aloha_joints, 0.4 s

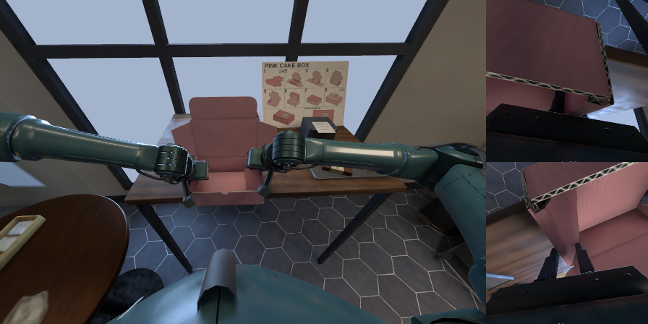R joints 76 41 -83 122 -135 78 -90, 486 -97 896, 60 15 -79, 6 97 23, 32. L joints 106 31 -122 116 -126 61 -85, 498 108 862, 56 -3 -83, 6 100 0, 10. Torso joints 327. Base. Head -6 42. Camera 111 -8 1262, 74 -8 -67, -11 -99 0
[1.851, 0.545, -2.127, 2.022, -2.199, 1.062, -1.481, 0.09, 1.333, 0.723, -1.456, 2.125, -2.353, 1.358, -1.569, 0.29, 0.327, 0.000, 0.000, 0.000, -0.106, 0.732]

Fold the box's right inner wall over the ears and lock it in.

[1.824, 0.537, -2.140, 2.025, -2.270, 1.063, -1.435, 0.07, 1.364, 0.608, -1.547, 2.055, -2.383, 1.518, -1.612, 0.25, 0.326, 0.000, 0.000, 0.000, -0.106, 0.732]
